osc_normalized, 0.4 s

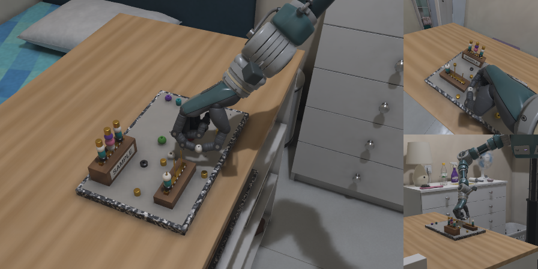R 516 -55 51, -10 41 -91, 96 27 1, 3, tips 17 33 106, 18 58 108, 7 43 69, -10 41 62, -22 39 56. Base. Camera 276 401 571, 33 -66 -68, -90 -45 -1

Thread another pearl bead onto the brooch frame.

[0.091, 0.226, 0.199, -0.007, -0.004, 0.442, 0.99, 0.000, 0.000, 0.000, 0.000, 0.000, 0.000, 0.000, 0.000, 0.000, 0.000, 0.000, 0.000, 0.000, 0.000, 0.000, 0.000, 0.000, 0.000]
